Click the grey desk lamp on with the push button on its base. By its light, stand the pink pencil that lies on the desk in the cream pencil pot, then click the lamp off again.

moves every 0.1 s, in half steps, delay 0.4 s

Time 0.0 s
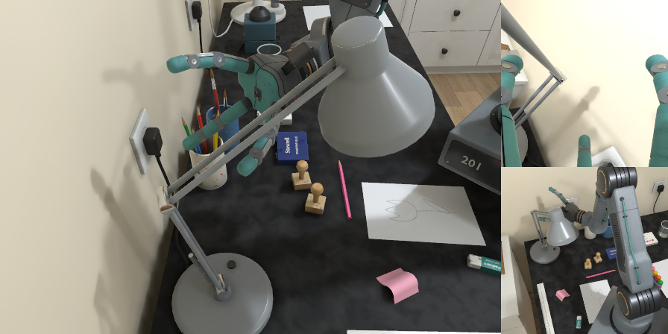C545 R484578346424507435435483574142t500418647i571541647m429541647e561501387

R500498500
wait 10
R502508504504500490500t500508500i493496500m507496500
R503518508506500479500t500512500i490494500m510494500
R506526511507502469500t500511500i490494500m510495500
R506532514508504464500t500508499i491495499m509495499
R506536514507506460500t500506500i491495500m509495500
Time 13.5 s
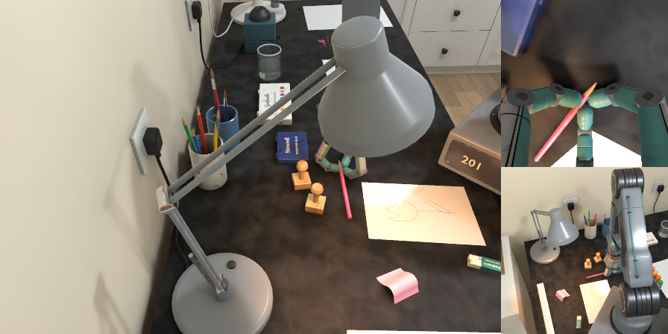C545 R546659405500600500600500501009t500488633i511507633m490506633e548517404

Rt500503499i496498498m502498498
Rt500504498i496498497m503497497
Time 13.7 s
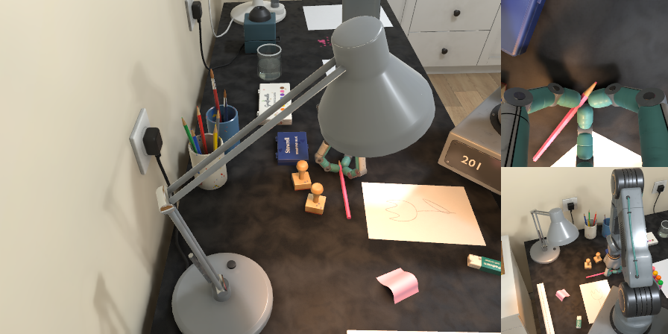C545 R546659404500600500600500501008t500486632i511507632m492505632e548517404

hold
hold
R500488500i498498499
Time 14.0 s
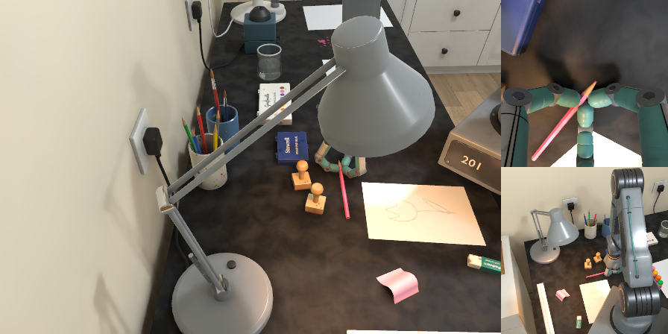C545 R546659404500600500600500501007t500486632i512507632m494505632e548517404

R497476500
R493454502500496503500
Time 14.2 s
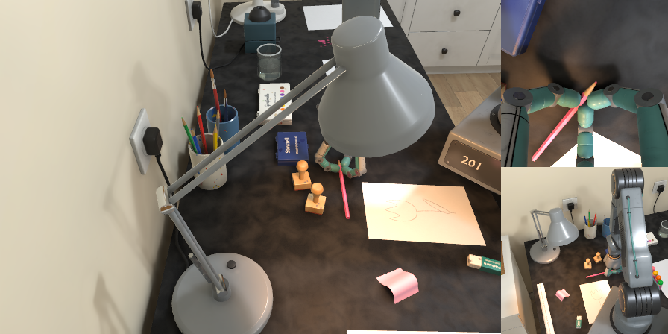C545 R546659404500600500600500501005t500487632i509506631m494505632e548517404

R483436504502492507500
R462420509506482520500
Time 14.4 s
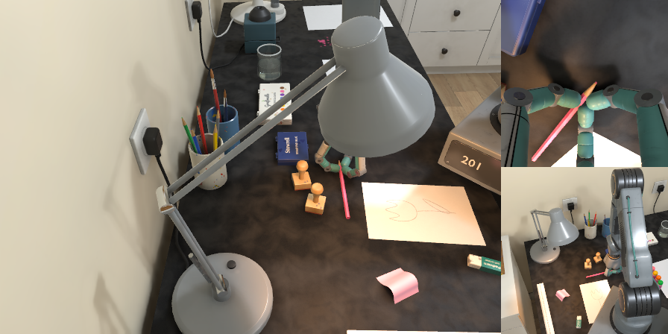C545 R546659404500600500600500501005t500487632i509506631m495505632e548517404

R441408514510472531500
R417404516516460545500
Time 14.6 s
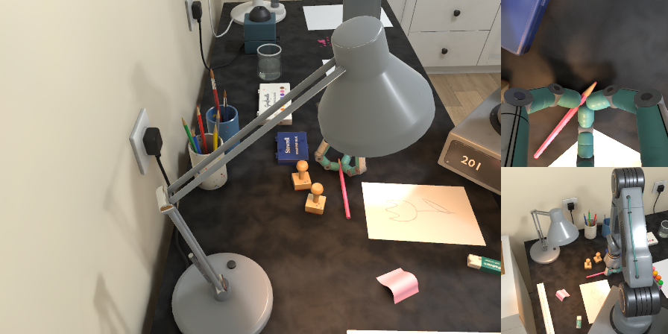C545 R546657405500600500600500501005t500487632i509506631m495505632e549516404

R402404518520454552500
R392406514526452557500
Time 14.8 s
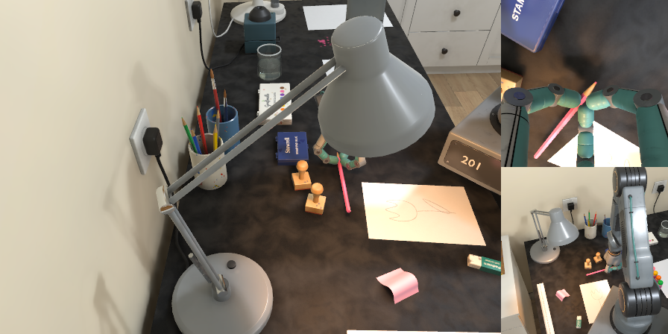C545 R544651405497600501600503503005t500487632i509506631m495505632e552512403

R386410512529456560500
R380416506535466562500
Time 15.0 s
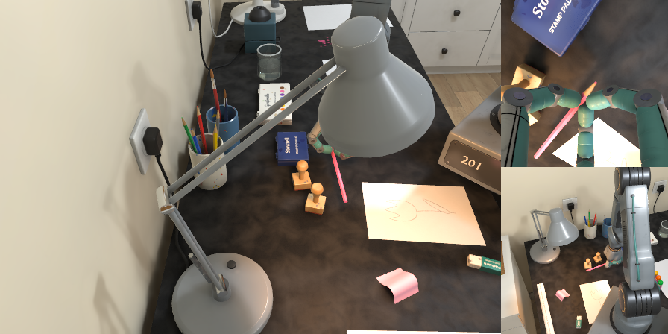C545 R539644406488599503599512512005t500487632i509506631m495505632e557505402

R378424502539476561500
R385432495545482560500
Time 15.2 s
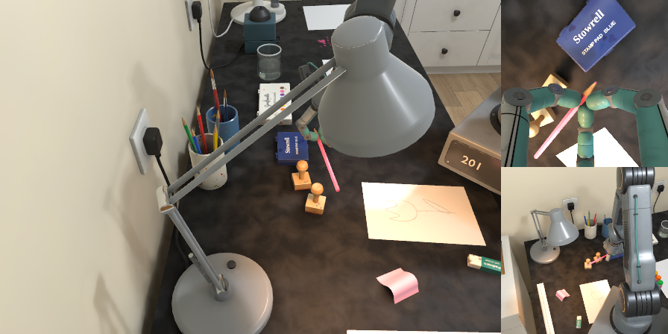C545 R530636408472596506593525526005t500487632i509506631m495505632e563500400

R401436490552486556500
R422442485556488554500
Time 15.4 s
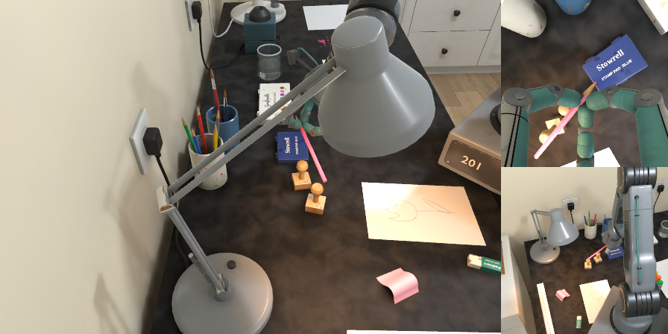C545 R520628409456589509584537540005t500487632i509506631m495505632e567497399

R437448483559490551500
R453456481557490550500
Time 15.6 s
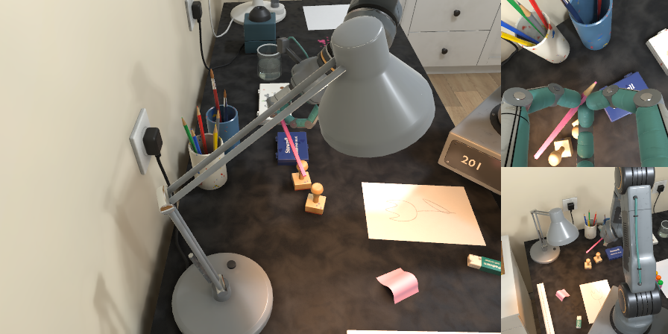C545 R509622409440579515574546550005t500487632i509506631m495505632e567496397

R462460482553490549500
R474462481551490547500
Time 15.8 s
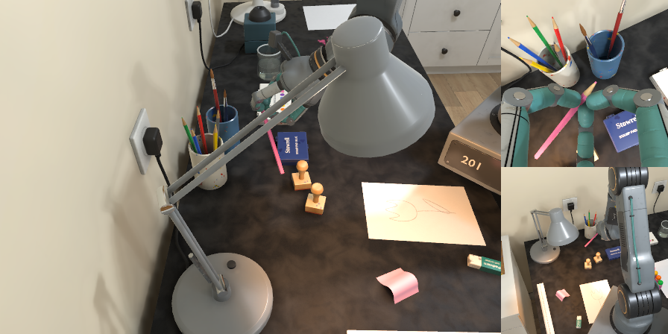C545 R500617409428566523564549559005t500487632i509506631m495505632e564498394

R482460484549488545500
R494456486550484543500
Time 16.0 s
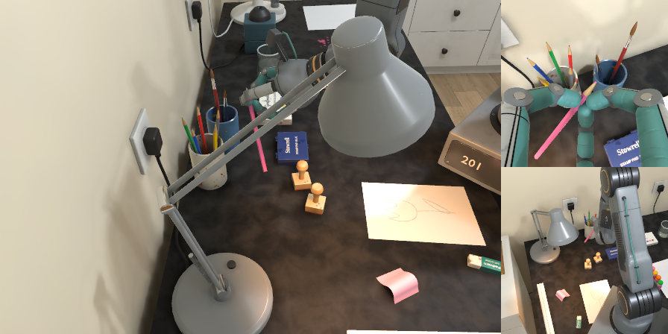C545 R495612408419551530555547569005t500487632i509506631m495505632e560501389

R502452489550482540500
R508452491552480535500
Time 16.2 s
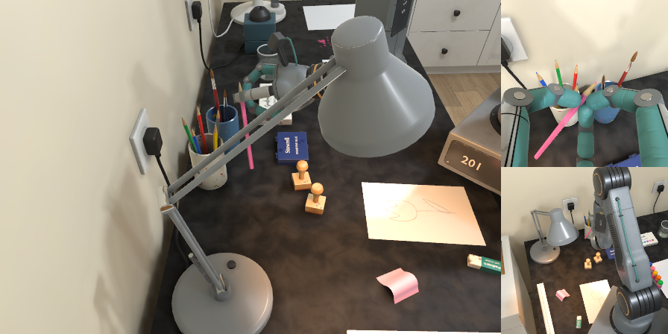C545 R492608406412534534547543577005t500487632i509506631m495505632e555506386

R509456490553478528500
R504466490553476522500
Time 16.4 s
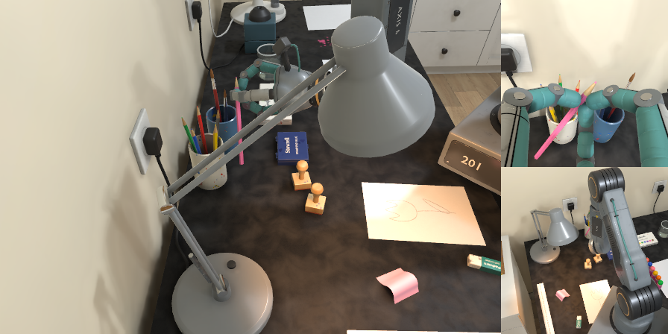C545 R490604405408519535539537584005t500487632i509506631m495505632e549512384

R494478492550478516500
R481490496537482510500
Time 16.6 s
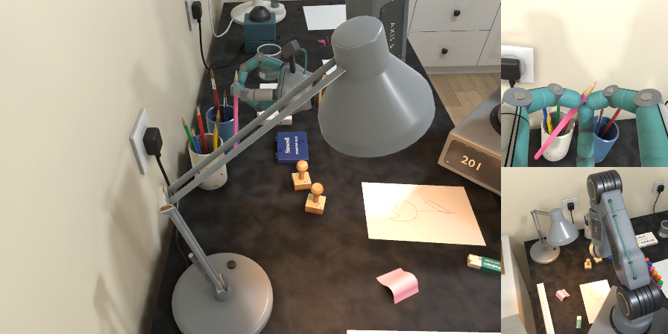C545 R490599404405503531531528591005t500487632i509506631m495505632e546517384

R474498498523488505500
R479502499
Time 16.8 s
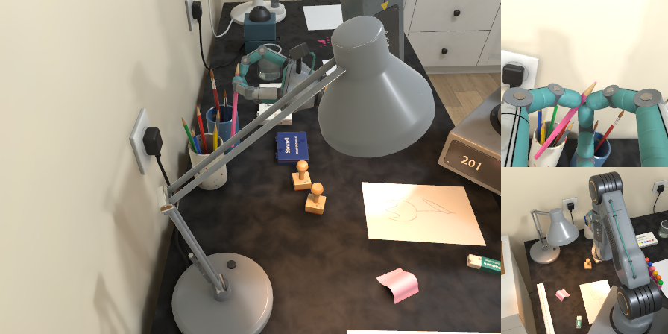C545 R491595403404492525524516596005t500487632i509506631m495505632e543521387

hold
hold
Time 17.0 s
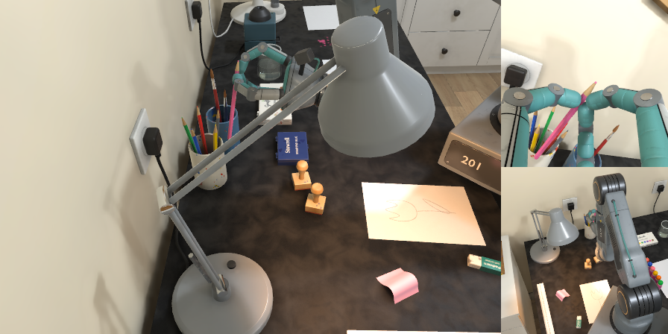C545 R490593402403485518517503598005t500487632i509506631m495505632e541524391

hold
hold
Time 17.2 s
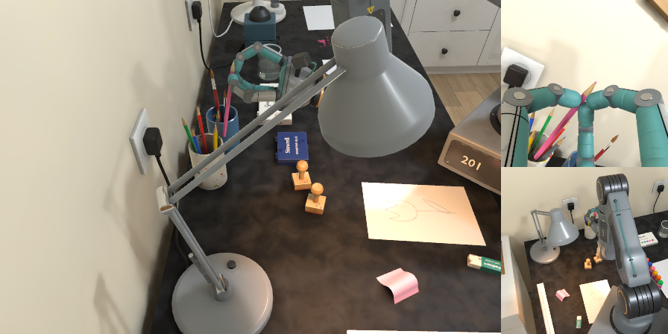C545 R488593402402483514514497599005t500487632i509506631m495505632e541526394

R487500499503500500500
R476504500504500498500
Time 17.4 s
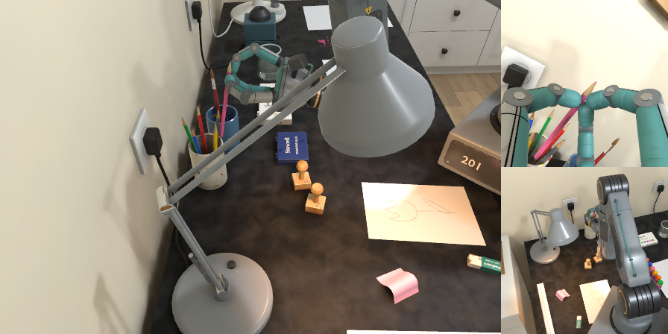C545 R487593402402483513514496599005t500487632i509506631m495505632e541526395

R472522498
R476544500503500497500
R484566499
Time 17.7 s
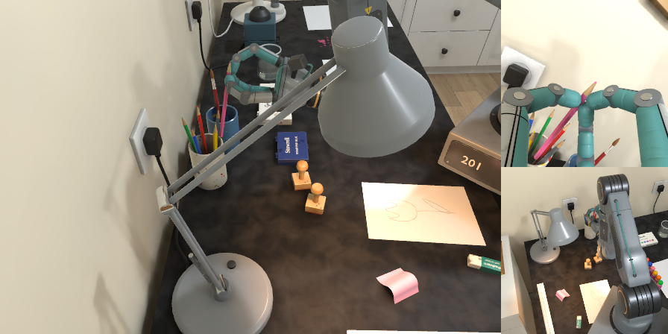C545 R487594402402483513513496599005t500487632i509506631m495505632e541526395

R493580499
R497584500500500497500
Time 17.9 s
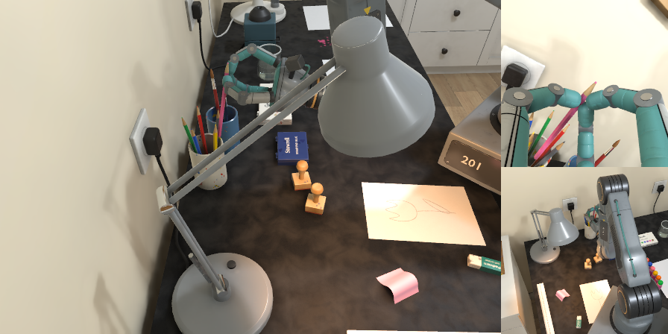C545 R485594402402483513514495599005t500487632i509506631m495505632e541526395

R496586502500500494500
R493578502501500490500
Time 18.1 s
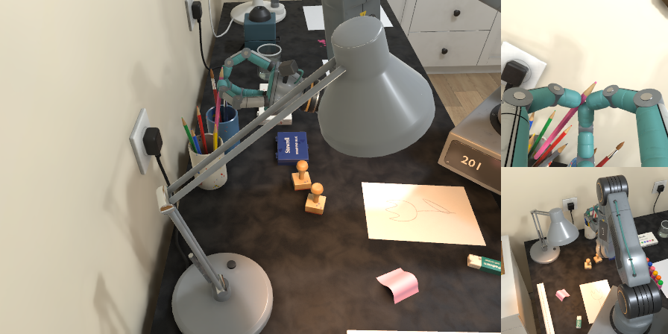C545 R483597402402483512513494599005t500487632i509506631m495505632e539529395

R489570500499498486500
R489556500499500486500
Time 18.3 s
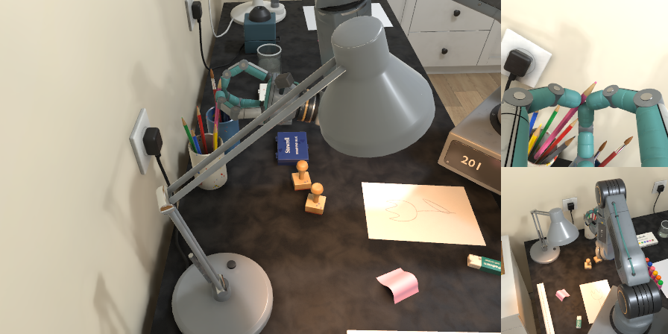C545 R482603402402484512513494599005t500487632i509506631m495505632e536535395

R492542500498500487500
R494524500
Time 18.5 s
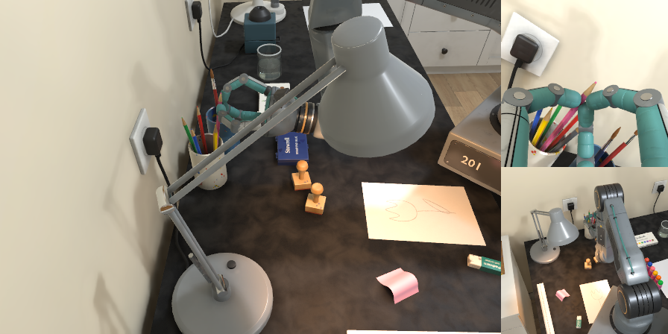C545 R482610402402485512513494599005t500487632i509506631m495505632e534542395

hold
hold
